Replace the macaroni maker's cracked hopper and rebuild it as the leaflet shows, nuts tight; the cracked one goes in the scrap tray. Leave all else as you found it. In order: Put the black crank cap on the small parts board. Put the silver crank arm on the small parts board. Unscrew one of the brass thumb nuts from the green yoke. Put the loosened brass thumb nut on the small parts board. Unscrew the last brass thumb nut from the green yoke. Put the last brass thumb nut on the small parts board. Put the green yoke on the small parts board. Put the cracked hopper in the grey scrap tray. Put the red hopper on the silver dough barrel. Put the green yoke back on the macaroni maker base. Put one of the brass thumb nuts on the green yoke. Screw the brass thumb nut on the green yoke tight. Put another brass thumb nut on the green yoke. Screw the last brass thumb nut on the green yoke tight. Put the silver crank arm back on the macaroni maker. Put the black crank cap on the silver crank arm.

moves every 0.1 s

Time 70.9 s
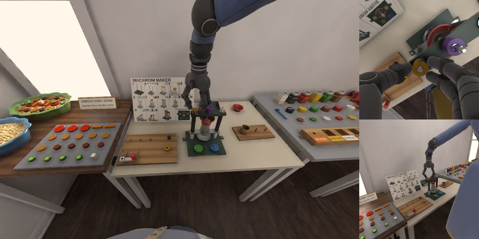C542 R518586367500600500580500439027t500475677i515524678m485525678e600449309 E508542

Rm500501499
R499498500500509500500t500498500m500501500
R499497500500529500500i500501500e505506505
R499496500500544500500t500498501
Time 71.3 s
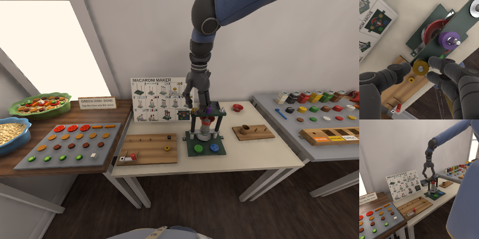C542 R518585368500600500560500420030t500473676i515526678m485526677e601450310 E508542

R500497499499550500500e510512508
R500499499499551500500
R500499500500550500500t500499500e509512508
R500499499500549500500
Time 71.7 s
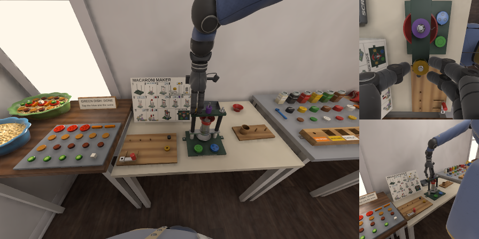C542 R518585368500600500490500401032t500472677i515526678m485526678e605454312 E508542

R500499498500548500500e509511508
R500499499500548500500
R499499499500549500500e507511508
R499500499499549500500
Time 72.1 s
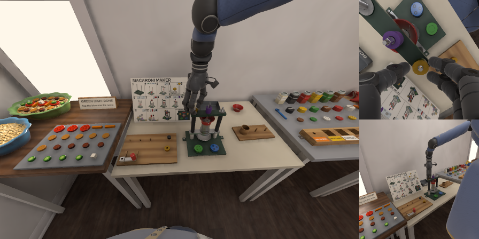C542 R519585368500600500427500432032t500472677i515526678m485526678e609459315 E508542

R499499498499548500500e507511506
R499499498500548500500
R499498498500549500500e507510506
R499499498500549500500
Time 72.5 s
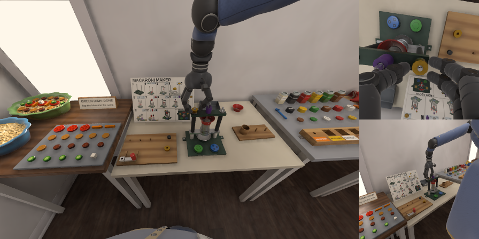C542 R519585367500600500400500498032t500472677i515526678m485526678e612463318 E508542

R499499498500548500500e506511507
R499500498500548500500
R498499498500548500500e506510506
R498501498499549500500
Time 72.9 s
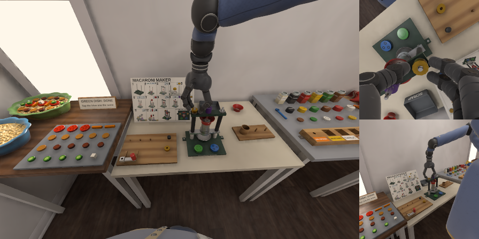C542 R519585367500600500423500564032t500472677i515526678m485526678e614467320 E508542

R498502498500549500500t500505500i500495500m500496501e505511507
R498502499500548500500
R498501499500545501500t500505500i500495500m500496500e505510505
R498501499500528500500t500505500i500495500m500495500
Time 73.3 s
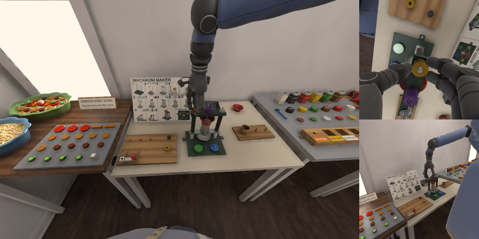C542 R518586366500600500479500598023t500476677i515522678m485522678e615472323 E508542

R499499499500507500500t500504499i500497499m500496499
R499499499500482500500t500508497i500494498m500494498
R500499499500462500500
R500499500501453500500t500508497m500495498e497492495
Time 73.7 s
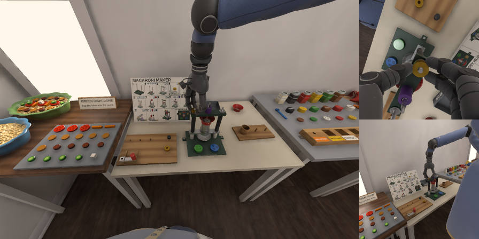C542 R519587366500600500448500585020t500478676i515520678m485520678e615471323 E508542

R499498500501451500500t500508497i500494498m500494498
R499498500500451499500t500510496i500493497m500493497e496491495
R499498500500451499500
R499498500500451500500t500511496i500492497m500492497e496491494
